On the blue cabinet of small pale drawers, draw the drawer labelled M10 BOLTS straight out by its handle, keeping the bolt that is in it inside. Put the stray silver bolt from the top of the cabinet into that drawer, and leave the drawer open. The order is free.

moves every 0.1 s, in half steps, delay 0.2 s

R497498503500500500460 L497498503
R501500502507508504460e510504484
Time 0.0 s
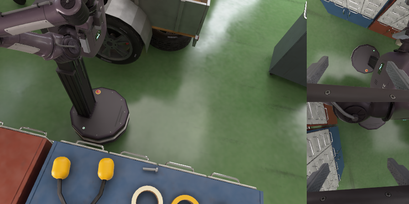C562 R454654396500600500521500598110e381625371 L488628432495595468400493494110e462607521

R509500498520520509460
R518500494532530514500 L500500502
R523500491537536517500
R527502492541540518460
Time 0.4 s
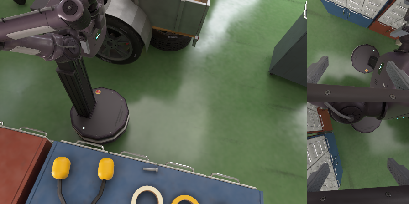C562 R456655396495599515535488593102e384627365 L488628433495595468400493494110e463607521

R529502493541542516460
R533504492539544516460
R540508489537546515465
R545512486534548512500
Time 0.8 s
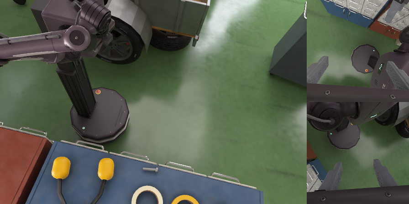C562 R464656393492588547564469570044e387632357 L488628432495595468400493494110e463607521

R550518481530552511500
R551524475525554508500
R553530470521556507500
R549532467515556506500e487474544
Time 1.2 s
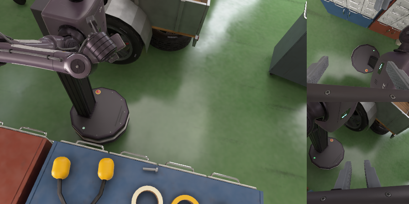C562 R475660388507574567588463531023e387628362 L488628432495595468400493494110e463607521

R544534463509552506500e473498526
R540538460503550505500e472508514
R538544452499554504500e477510509
R538550443495560505500e482508508
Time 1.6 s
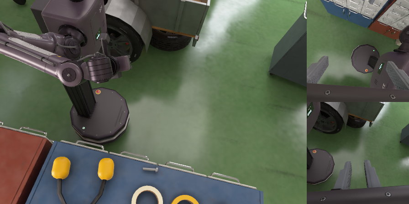C562 R486668379531568566594467490023e382626368 L488628432495595468400493494110e462607521

R535552439492562506500e486506507
R530552435490562508500e489508502
R524552434486560507500e490514491
R517554430484560506500e492520482
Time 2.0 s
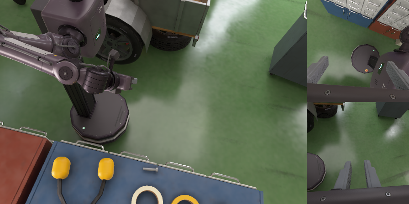C562 R494680365553573544582470450023e379628368 L488628432495595468400493494110e463607521

R512554427484560506500e496524472
R507552428484560506500e505526464
R504550425483560504500e510530457
R498550423483560504500e517534448
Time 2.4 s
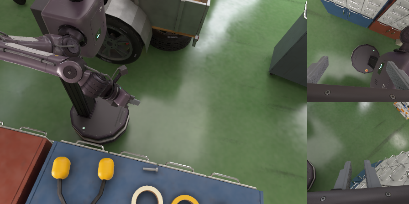C562 R497692348561578509553467422023e378634363 L488628432495595468400493494110e463607521

R494552424483560502500e527534449
R490552423481560502500e537514460
R484554422480560499500e546494472
R483550426481556495500
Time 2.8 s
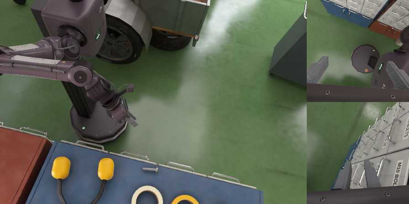C562 R496704330555579472515458411023e383639353 L488628432495595468400493494110e463607521

R483540442484546496500
R485526459488532497500
R490512481495516497500
hold
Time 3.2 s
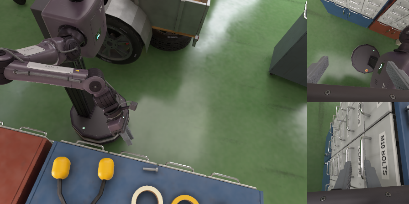C562 R493714316543573446484448416023e393638348 L488628432495595468400493494110e463607521

R497496503498500500500
hold
hold
hold
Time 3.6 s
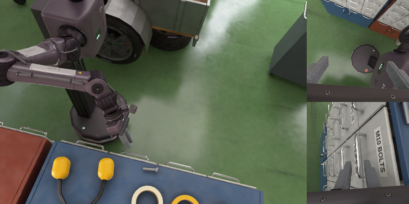C562 R492714315542572445482447417023e393638348 L487628432495595468400493494110e462607521

hold
R499498506
hold
hold
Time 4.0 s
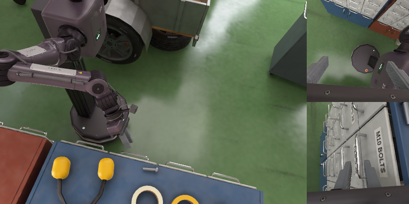C562 R492714315542572445482447417023e393638348 L488628432495595468400493494110e463607521

hold
hold
R500500500
R509514490
R516528477
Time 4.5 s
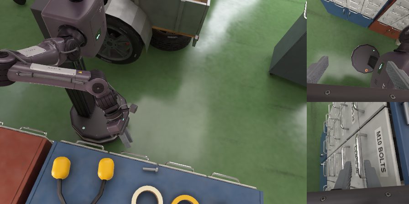C562 R492714315542572445482447417023e394638348 L488628432495595468400493494110e463607521

R521536472
R521536472
R516528477
R510520484500500500500
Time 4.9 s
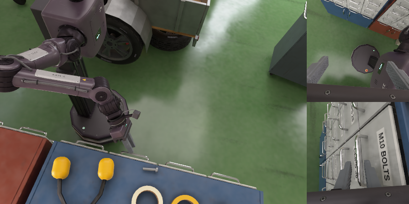C562 R497721310542572445482447417023e399642343 L488628432495595468400493494110e463607521

R506514493
R505508497
hold
hold
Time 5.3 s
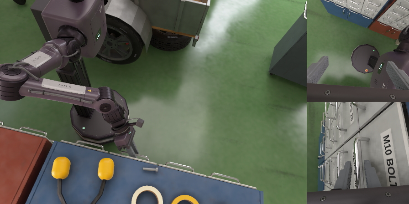C562 R499726306542572445482447417023e401645340 L488628432495595468400493494110e462607521

hold
R498498501500500500477
hold
hold
hold
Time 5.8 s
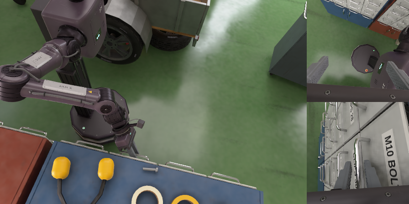C562 R499726306542572445482447417023e401645340 L488628432495595468400493494110e462607521

hold
hold
hold
hold
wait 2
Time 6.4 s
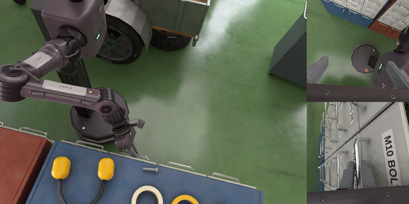C562 R499727306542572445482447417008e401645340 L488628432495595468400493494110e462607521

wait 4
R497496503
hold
hold
hold
R499494514
R503494530
R506494551
R511496566
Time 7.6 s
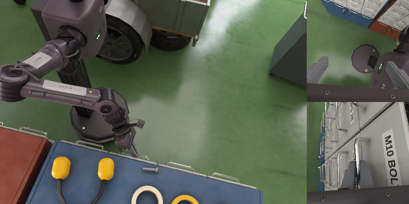C562 R500727307542572445482447417008e402646340 L488628432495595468400493494110e462607521

R512496577
R514496586e548506487
R515494590e562484499
R517494593e575462512
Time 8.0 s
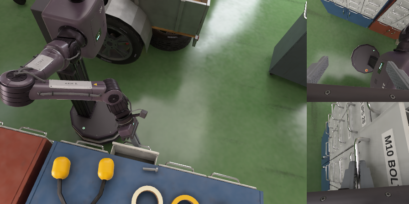C562 R503726320541572445482447417008e410648337 L488628432495595468400493494110e462607522

R517494593
R517494593500498498500
R516494588
R513494581
